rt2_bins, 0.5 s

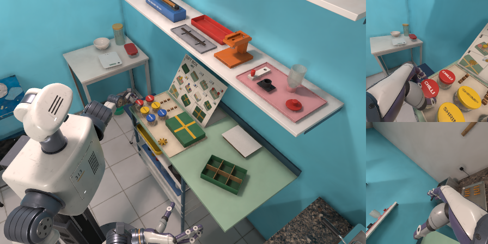R 500 -82 428, 50 86 3, 86 -50 8, 96, tips 15 -12 123, 21 106 124, 4 106 125, -13 107 122, -28 104 102. L 14 747 63, 57 31 -76, 47 -88 0, 34, tips 15 -13 124, 15 -80 125, 6 -44 68, -10 -40 60, -21 -40 54. Camera 562 -422 1248, -14 66 -74, 98 22 1

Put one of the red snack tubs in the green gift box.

0 128 128 128 128 128 128 0 128 128 128 128 128 128 128 128 128 128 128 128 128 128 128 134 126 169 128 128 126 204 128 128 128 128 128 128 128 128 125 129 127 127 128 127 126
